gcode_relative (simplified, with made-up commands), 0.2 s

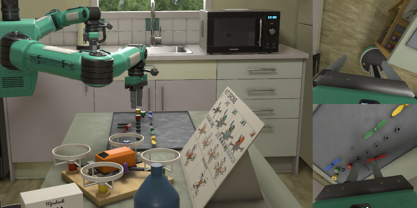R 527 -238 889, -1 -1 -100, -64 -77 1, 39. L 418 277 1023, 0 0 -100, 0 -100 0, 110. Base. Camera 158 -2013 1341, 24 94 -24, 97 -25 -1

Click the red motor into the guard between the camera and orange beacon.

T1 G91 G1 X11.0 Y39.1 Z-17.6 A0.1 B-0.1 C1.3 S38.8
T2 G91 G1 X0.1 Y0.4 Z-0.2
